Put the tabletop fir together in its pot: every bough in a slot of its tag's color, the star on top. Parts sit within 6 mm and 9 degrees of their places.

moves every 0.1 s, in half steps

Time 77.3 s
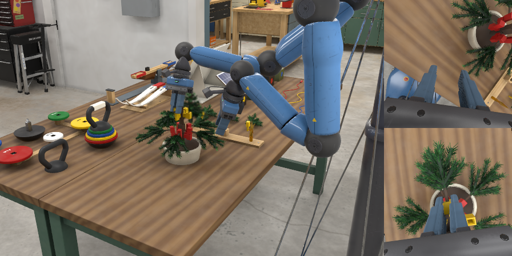C522 R480631618483594470413501550013e569585624 L520631575473593525504475597040e588613513

R503504501500500500512
hold
hold
hold
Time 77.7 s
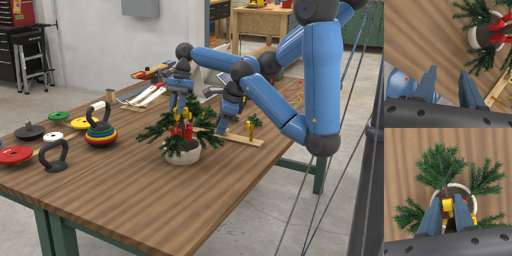C522 R481632618483594470413500550025e569586624 L520631575473593525504475597040e588613513

hold
hold
R500482500
R500458500
R508442510507502508515
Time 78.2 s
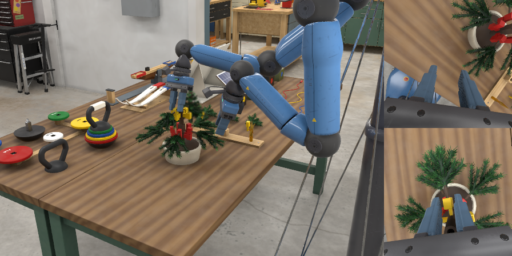C522 R481629618483594470413500550025e569585624 L520631575473593525504475597040e588613513

R524438528515504520500
R545446544520506527500
R568476563525506525500
R586510578529506518500
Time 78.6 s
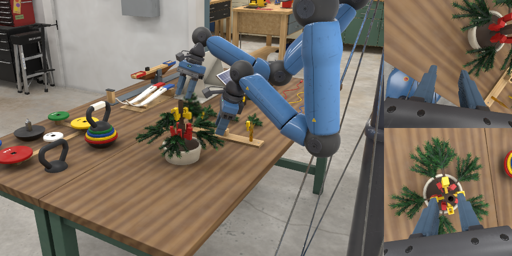C522 R490617628466593485417478551040e581596623 L519631575473593525504475597040e588613513

R590534585529506509500
R588546584527506504500
R587554582525506498500
R585558583523504494500
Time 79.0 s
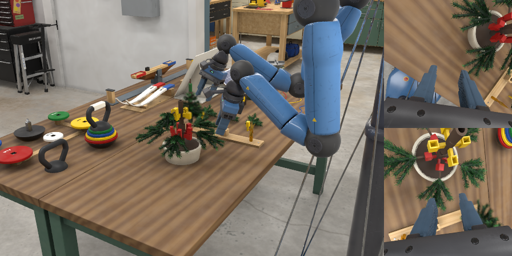C522 R510626646461592505421464549040e601607623 L520631575473593525504475597040e588613513

R585562583522504490500
R585562581520506489500
R583562582518506485500
R583562582517504482500
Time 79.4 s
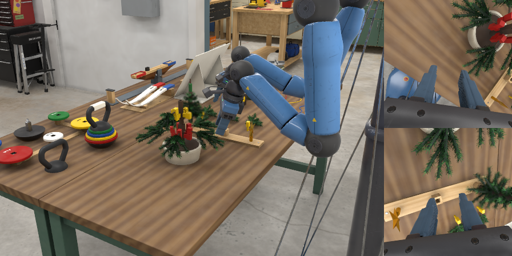C522 R528640664470593520419464546040e615612622 L520631575473593525504475597040e588613513

R583560582515504476500
R585560581514506472500
R585562581511506471500
R585562577508506468500
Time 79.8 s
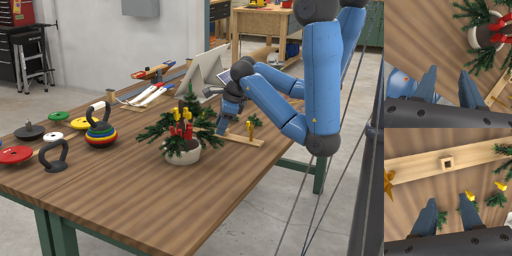C522 R547654683489595530415475546040e620613623 L520631575473593525504475597040e588613513

R578558566503506465500
R563554555499506466500
R542540536497504473500
R525526519497502480500
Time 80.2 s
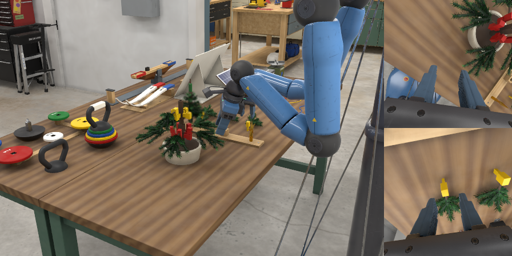C522 R561665695513594530413496549040e617612628 L520631576473593525504475597040e588613513

R511512507499502490500
hold
hold
hold
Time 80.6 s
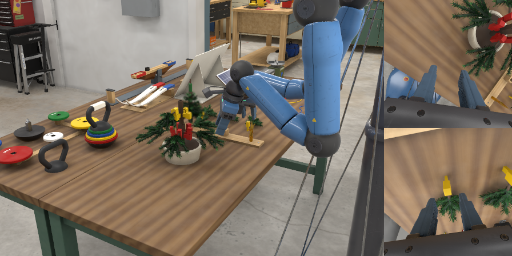C522 R563667696517594530413500550040e615611629 L520631575473593525504475597040e588613513

R500502500
R498520501500502500500
R497540499500504500485
R497544499
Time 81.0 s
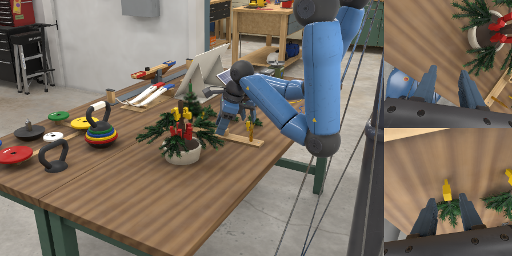C522 R562670696518594529414500551040e615611629 L520631575473593525504475597040e588613513

R498538501500500500460
R500522500
hold
hold
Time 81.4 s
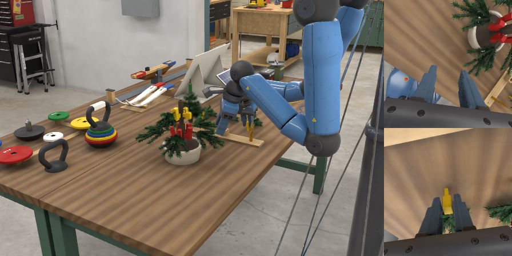C522 R562677696518594529414500552015e614611630 L520631575473593525504475597040e588613513

hold
hold
hold
R500496500
R500490500
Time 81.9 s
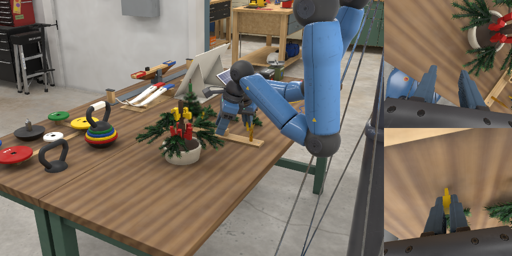C522 R562677696518594529414500551013e614611630 L520631575473593525504475597040e588613513

R499466498503502501500
R496440495504500501500
R483420476507486502500
R466412455508472504500
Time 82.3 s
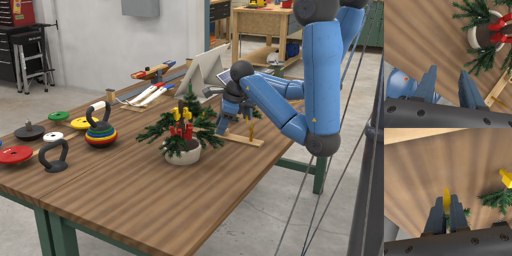C522 R561667695517593532414498550013e616612627 L520631576473593525504475597040e588613513

R447416438506458504500
R432424430501446504500
R421430430499442504500
R412434435499442504500
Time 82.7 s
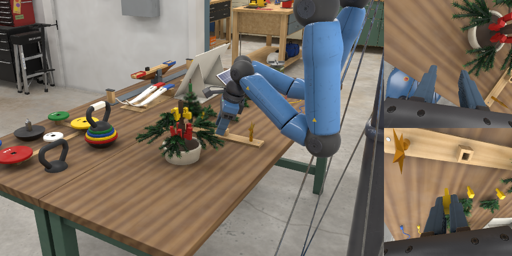C522 R549649681501593538402494517013e617612622 L520631575473593525504475597040e588613513

R406438441501444502500
R403440444503446501500
R400442448503450501500
R398444450502454499500
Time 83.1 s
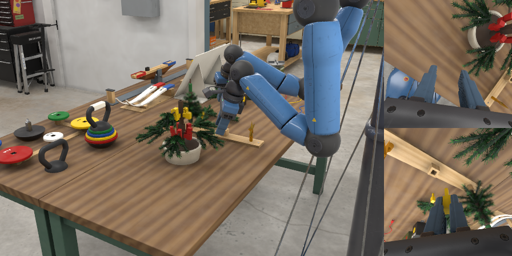C522 R525634666482592535405492471013e606609623 L520631575473593525504475597040e588613513

R397446451504458499500
R395450447504460501500
R398454442504458499500
R400460437506458498500
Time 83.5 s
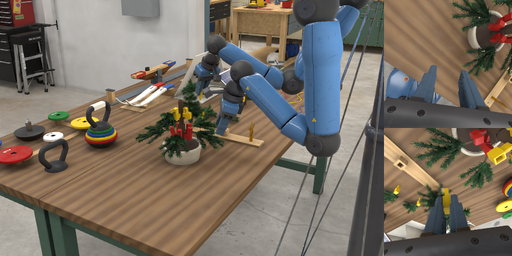C522 R502622654473591531419495442013e589602622 L519631575473593525504475597040e588613513

R403470427505458496500
R410482421502458493500
R421494423501460489500
R439506432500466487500
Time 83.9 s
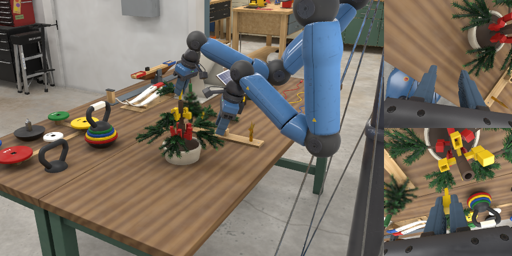C522 R481618637470592524441501419013e574591618 L520631575473593525504475597040e588613513

R464514457499478490500
R487520481498490494500
R498514494
hold
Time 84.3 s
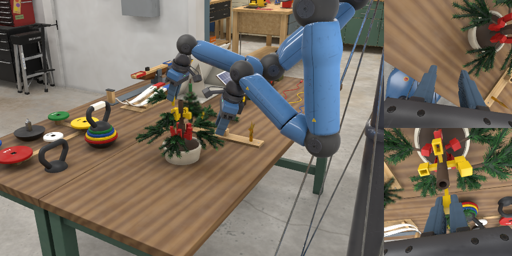C522 R476621631472594520451504413013e570587616 L519631575473593525504475597040e588613513

hold
hold
hold
R500502500
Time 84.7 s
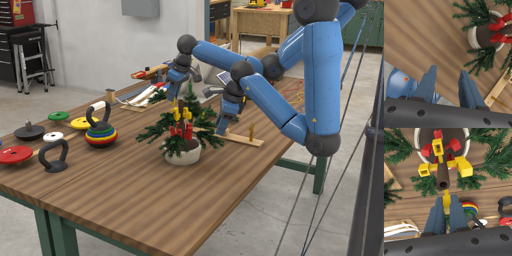C522 R476622631472594520450503413013e570587616 L520631575473593525504475597040e588613513

R500506500503500501500
R502510499
R502510499
R500510500
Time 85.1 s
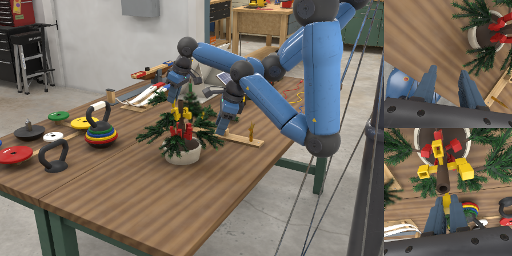C522 R476624631472594521450504413013e571588616 L520631575473593525504475597040e588613513

R500510500
R500510500
R500510500
R501510502
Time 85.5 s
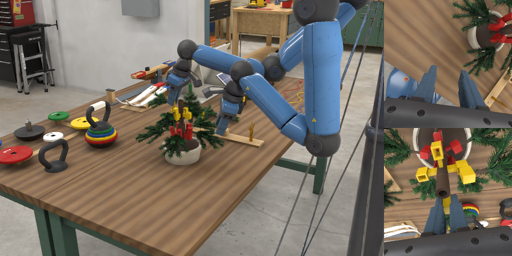C522 R476626631472594521450504413013e571588616 L519631575473593525504475597040e588613513

R501508502
R500508500
R502510499
R502512499
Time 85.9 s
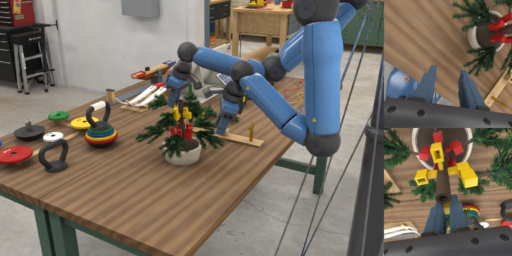C522 R476628631472594521450504413013e572589616 L520631575473593525504475597040e588613513

R500510500
R500510500
R500510500
R500508500
